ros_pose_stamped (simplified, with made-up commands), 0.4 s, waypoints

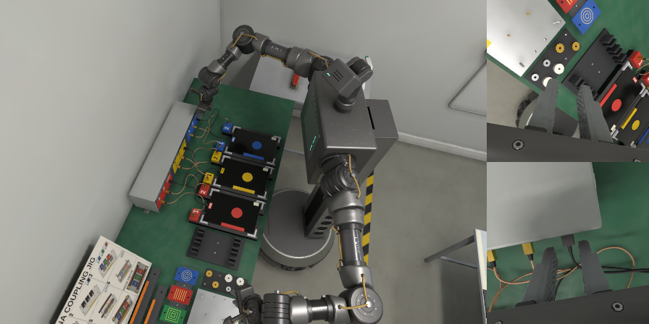R 608 -346 107, 26 -7 -96, -24 -97 0, 25. L 409 587 284, 35 -33 -88, 23 -88 42, 22. Base. Camera 440 757 1475, -4 -51 -86, -100 0 5
right_pose: {position: {x: 0.6075, y: -0.3455, z: 0.1075}, orientation: {x: 0.984, y: -0.117, z: 0.133, w: 0.018}}
right_gripper: {position: 0.0248}
left_pose: {position: {x: 0.4090, y: 0.5868, z: 0.2841}, orientation: {x: 0.956, y: 0.153, z: 0.154, w: 0.196}}
left_gripper: {position: 0.0222}
base: {forward: 0.0000, left: 0.0000, turn_left: 0.000}

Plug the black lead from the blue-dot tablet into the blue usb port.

right_pose: {position: {x: 0.5718, y: -0.3579, z: 0.2064}, orientation: {x: 0.994, y: 0.037, z: 0.106, w: 0.006}}
left_pose: {position: {x: 0.4086, y: 0.5870, z: 0.2842}, orientation: {x: 0.956, y: 0.153, z: 0.154, w: 0.196}}
base: {forward: 0.0003, left: 0.0000, turn_left: 0.000}
